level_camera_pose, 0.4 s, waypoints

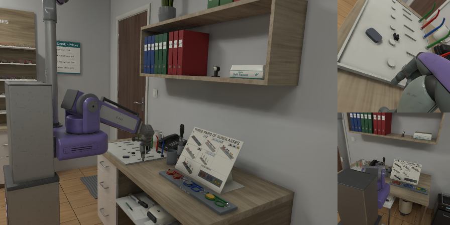R -151 561 1643, 0 100 -1, -21 1 98, 24, tips 15 18 122, 15 76 123, 7 37 86, -8 31 79, -18 32 70. Base. Camera 618, 1 15 99, 100 -4 0
R462640661500600499479501598024t500500500i500500500m500500500r500500500l500500500 B500500500

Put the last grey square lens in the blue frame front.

R434641691500600500491500600023r499500500l500500501
